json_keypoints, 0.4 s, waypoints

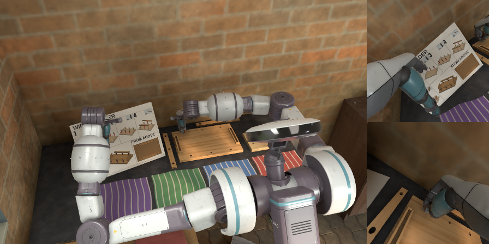R 798 210 50, 0 0 -100, 100 1 0, 0, tips 25 50 152, 31 64 152, 4 74 156. L 593 614 246, 0 0 -100, -100 0 0, 119, tips 21 14 152, 30 -130 154, 6 -130 154. Base. Camera -582 509 1261, 75 -17 -63, -22 -97 -1
{"right": {"points": [797.4, 210.9, 170.4, 787.8, 210.3, 50.3, 807.8, 210.5, 50.4], "thumb": [25.5, 50.3, 151.8], "index": [30.8, 63.6, 151.7], "middle": [4.4, 73.8, 155.8]}, "left": {"points": [593.4, 613.6, 366.2, 523.9, 613.6, 246.2, 662.9, 613.6, 246.2], "thumb": [21.4, 13.5, 151.9], "index": [29.9, -129.6, 153.6], "middle": [5.8, -130.1, 154.5]}, "base": [0.0, 0.0, 0.000]}

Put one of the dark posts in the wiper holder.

{"right": {"points": [797.9, 209.3, 158.2, 787.7, 209.2, 38.2, 807.7, 209.2, 38.2], "thumb": [24.3, 75.1, 141.8], "index": [28.9, 51.8, 146.8], "middle": [6.8, 56.6, 148.8]}, "left": {"points": [593.4, 613.5, 366.8, 523.8, 613.6, 246.9, 662.8, 613.6, 246.8]}, "base": [0.2, 0.1, 0.000]}
